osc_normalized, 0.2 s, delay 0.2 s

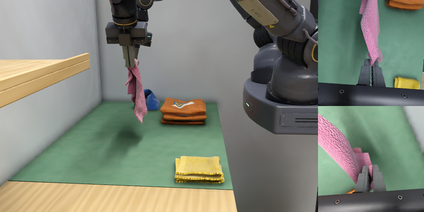R 573 -53 1041, 20 11 -97, 89 -44 13, 7. L 539 116 1069, 2 -38 -92, -100 -3 -1, 3. Base. Camera 336 1107 1192, 11 -96 -25, -99 -11 -2

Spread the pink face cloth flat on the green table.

[0.001, -0.011, -0.023, 0.041, 0.008, 0.021, 0.93, 0.007, 0.023, 0.049, 0.056, 0.002, -0.001, 0.98, 0.000, 0.000, 0.000]
